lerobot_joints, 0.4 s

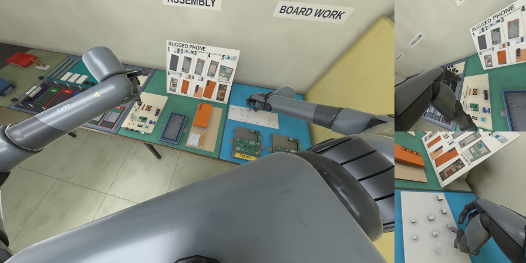R joints -3 77 -30 92 64 -21 12, 488 -519 27, 0 -1 -100, 100 8 0, 3, tips 17 32 108, 25 60 109, 6 43 75, -13 41 66. L joints 56 52 -59 118 39 -83 74, 581 78 268, 0 0 -100, -100 0 0, 96, tips 17 13 122, 29 -106 123, 6 -107 125, -18 -107 121. Torso joints 760. Base. Camera 111 -22 676, 45 -16 -88, -34 -94 0
{"right_j1.pos": -3.5, "right_j2.pos": 76.7, "right_j3.pos": -30.3, "right_j4.pos": 92.2, "right_j5.pos": 64.1, "right_j6.pos": -21.0, "right_j7.pos": 11.7, "right_grip.pos": 3, "right_thumb_x.pos": 17.1, "right_thumb_y.pos": 32.5, "right_thumb_z.pos": 107.5, "right_index_x.pos": 25.2, "right_index_y.pos": 60.3, "right_index_z.pos": 109.0, "right_middle_x.pos": 5.6, "right_middle_y.pos": 43.4, "right_middle_z.pos": 74.7, "right_ring_x.pos": -13.1, "right_ring_y.pos": 40.6, "right_ring_z.pos": 66.2, "left_j1.pos": 55.6, "left_j2.pos": 51.8, "left_j3.pos": -59.0, "left_j4.pos": 118.3, "left_j5.pos": 38.6, "left_j6.pos": -83.4, "left_j7.pos": 74.0, "left_grip.pos": 100, "left_thumb_x.pos": 16.9, "left_thumb_y.pos": 12.6, "left_thumb_z.pos": 122.0, "left_index_x.pos": 29.1, "left_index_y.pos": -106.0, "left_index_z.pos": 123.5, "left_middle_x.pos": 5.6, "left_middle_y.pos": -106.9, "left_middle_z.pos": 124.6, "left_ring_x.pos": -18.0, "left_ring_y.pos": -107.0, "left_ring_z.pos": 121.0, "t1.pos": 760.0, "forward.pos": 0.0, "left.pos": 0.0, "turn_left.pos": 0.0}

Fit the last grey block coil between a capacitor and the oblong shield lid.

{"right_j1.pos": -2.3, "right_j2.pos": 75.5, "right_j3.pos": -31.7, "right_j4.pos": 90.6, "right_j5.pos": 64.8, "right_j6.pos": -20.6, "right_j7.pos": 9.4, "right_grip.pos": 3, "right_thumb_x.pos": 17.2, "right_thumb_y.pos": 33.1, "right_thumb_z.pos": 107.6, "right_index_x.pos": 24.8, "right_index_y.pos": 60.4, "right_index_z.pos": 108.9, "right_middle_x.pos": 5.6, "right_middle_y.pos": 43.2, "right_middle_z.pos": 74.0, "right_ring_x.pos": -13.2, "right_ring_y.pos": 40.6, "right_ring_z.pos": 66.3, "left_j1.pos": 55.7, "left_j2.pos": 51.8, "left_j3.pos": -59.0, "left_j4.pos": 118.3, "left_j5.pos": 38.6, "left_j6.pos": -83.5, "left_j7.pos": 74.0, "left_grip.pos": 100, "left_thumb_x.pos": 16.9, "left_thumb_y.pos": 12.6, "left_thumb_z.pos": 122.0, "left_index_x.pos": 29.1, "left_index_y.pos": -106.0, "left_index_z.pos": 123.5, "left_middle_x.pos": 5.6, "left_middle_y.pos": -106.9, "left_middle_z.pos": 124.6, "left_ring_x.pos": -18.0, "left_ring_y.pos": -107.0, "left_ring_z.pos": 121.0, "t1.pos": 760.0, "forward.pos": 0.0, "left.pos": 0.0, "turn_left.pos": 0.0}
